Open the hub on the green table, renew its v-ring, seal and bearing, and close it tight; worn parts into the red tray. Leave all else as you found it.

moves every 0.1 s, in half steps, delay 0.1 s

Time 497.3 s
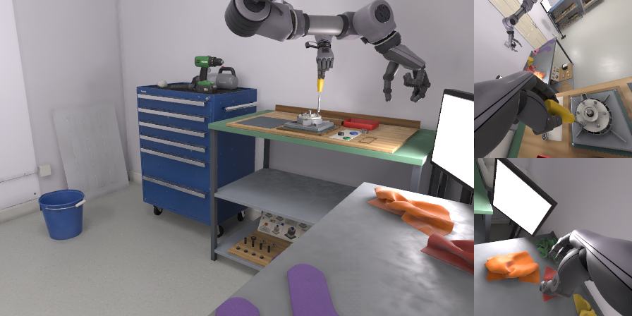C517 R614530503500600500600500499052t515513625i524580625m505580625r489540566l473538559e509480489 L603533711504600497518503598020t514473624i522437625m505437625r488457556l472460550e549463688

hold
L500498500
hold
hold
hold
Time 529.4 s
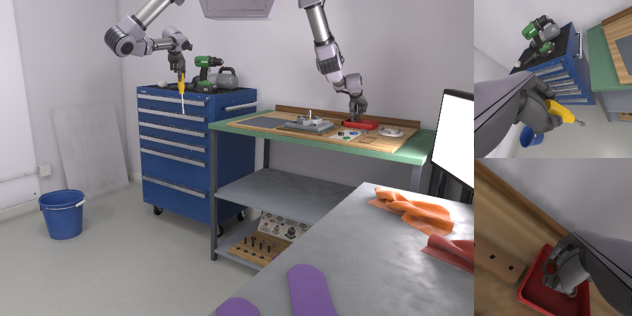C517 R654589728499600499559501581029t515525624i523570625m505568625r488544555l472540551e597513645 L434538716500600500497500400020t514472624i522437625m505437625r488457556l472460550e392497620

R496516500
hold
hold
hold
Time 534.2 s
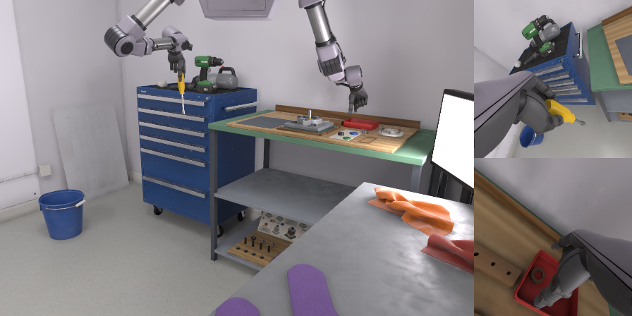C517 R653578728500600500558500581068t515490623i526603625m505543580r489540566l473537560e598514641 L434538716500600500497500400020t516473624i522437625m505438625r488457556l472460550e392497620

Rt500499500m500500497
Lt504462483
R500492500t500508502i500498501
R498458500t500512502i499495501
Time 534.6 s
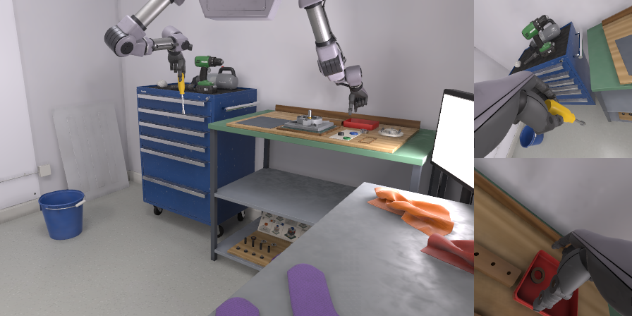C517 R653578728500600500558500581071t515488623i526605625m505543575r489540566l473537560e598514641 L434538716500600500497500400020t516473624i522437625m505438625r488457556l472460550e392497620

R492424498t500514501i499492501
R467430488500498500500t500512500i499491500
R433460476500494500500t500510500i499490500
R410486467500494500500t500509500i499490500
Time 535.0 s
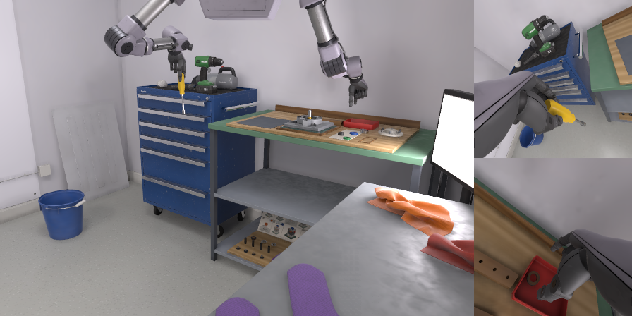C517 R651566728500600500558500581051t515503625i525595626m505543575r489540566l473537560e599515635 L434538716500600500497500400020t515472624i522437625m505438625r488457556l472460550e392497620

R404498464500494500500t500510500i499490500
R404504464500494502500t500511500i499490500
R404504464498492502500t500510500i499490500
R402504464498492502500t500507500i499489500
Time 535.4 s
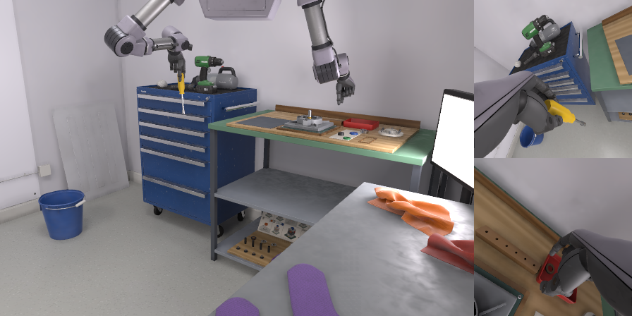C517 R631564720501600500554499584032t515516625i524582626m505543575r489540566l473537560e588521624 L434538716500600500497500400020t515472624i522437625m505438625r488457556l472460550e392497620

R404506466500494502500t500499499i500496499
R404506466500494502500t501514497i499483496m500500497r500500498l500501498
R406504465500494500500t500501500i500497500m500500499r500500501l500501500
R406504465500492500500t500503500i500497500r500500501
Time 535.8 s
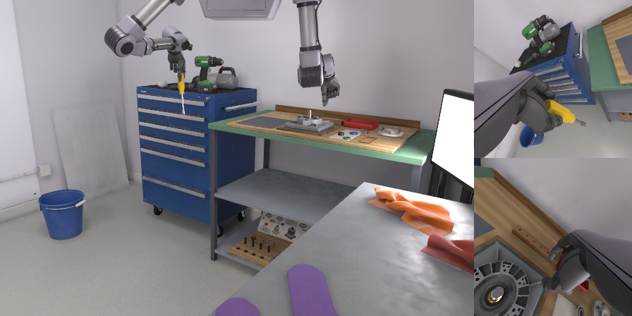C517 R611565713500600500550500586018t515523624i523570625m505543574r489540565l473538559e571525616 L434538716500600500497500400020t515472624i522437625m505438625r488457556l472460550e392497620

R414508469t499495501i500505501m500500501r500500501l500500501
R447512483498496502500i500502501
R478516495m500500501
R500512498
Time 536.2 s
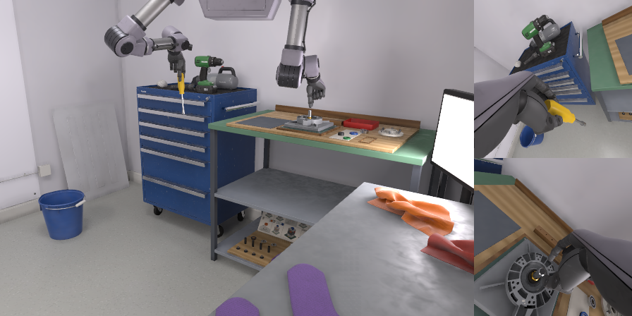C517 R593567707500600500547500588017t515524624i522569625m505543574r489540566l473538560e552525610 L433538716500600500497500400020t515472624i522437625m505438625r488457556l472460550e392497620

R500506498500500500500
hold
hold
hold
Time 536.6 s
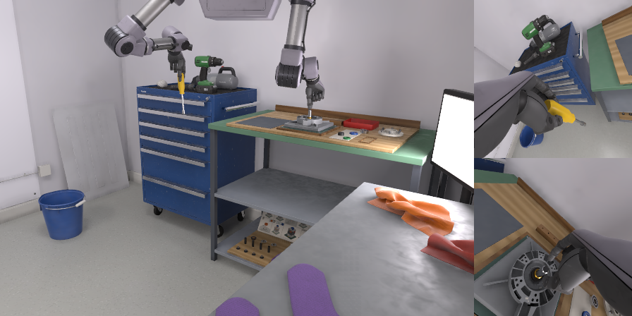C517 R593568706500600500546500589018t515523624i522569626m505543574r489540566l473538560e552524610 L434538716500600500497500400020t515472624i522437625m505438625r488457556l472460550e392497620

R504512506483500509500
R505526510467500518500
R507530512459500522500
R506532508461500520500
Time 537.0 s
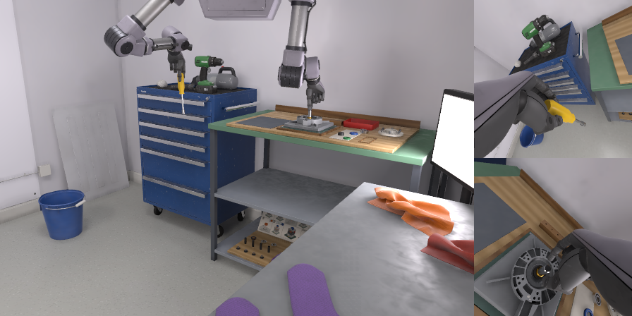C517 R593571707494599488546513588018t515523624i522569626m505543574r489540566l473538560e556525616 L434538716500600500497500400020t515472624i522437625m505438625r488457556l472460550e392497620

R502532504475500513500
R500530502490500505500
R498522498
R500512500
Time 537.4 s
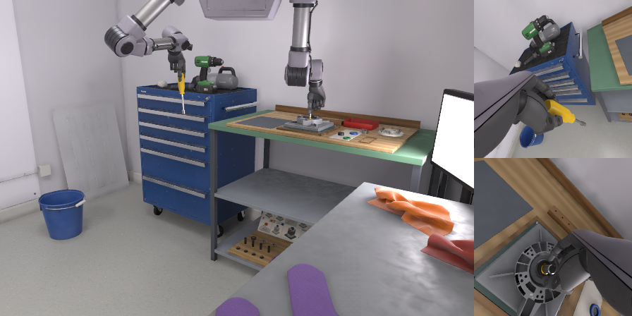C517 R594578707484594469544534583018t515523624i522569626m505543574r489540566l473538560e562525626 L434538716500600500497500400020t515472624i522437625m505438625r488457556l472460550e392497620

R500508502
R500506500
R500504500
Ri500503500
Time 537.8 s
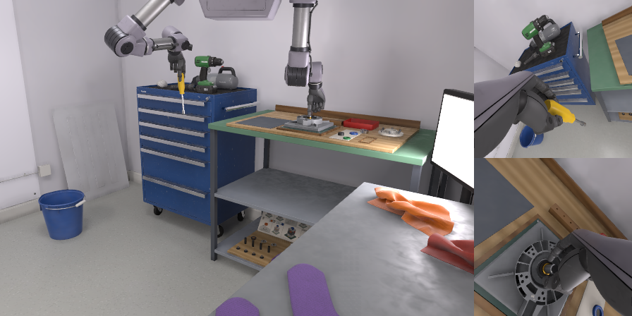C517 R594580707484594470544534583017t515523624i522568626m505543574r489540566l473538560e562525626 L434538716500600500497500400020t515472624i522437625m505438625r488457556l472460550e392497620

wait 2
Rt500502500i500501500
Rt500505500i500497500
hold
Rt500504500i500502500
Rt500504500
